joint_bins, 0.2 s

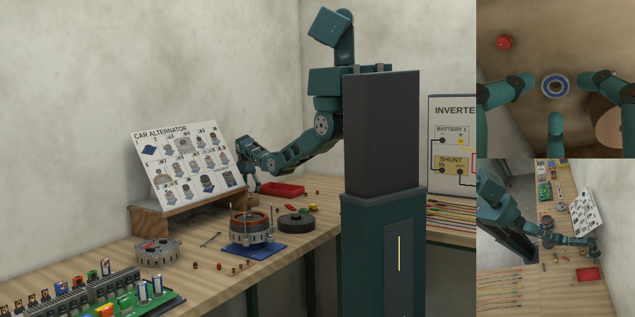R joints -1 55 53 -18 -73 -152, 702 -20 33, 0 0 -100, -89 45 0, 51, tips 0 -34 153, 30 17 153, -29 17 153. Torso joints 598. Base. Camera -1051 967 552, 86 -47 -18, -49 -87 -6

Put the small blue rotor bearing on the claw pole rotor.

128 128 121 127 134 131 89 128 128 128 128 128 128 128 128 128 128 128 128 128
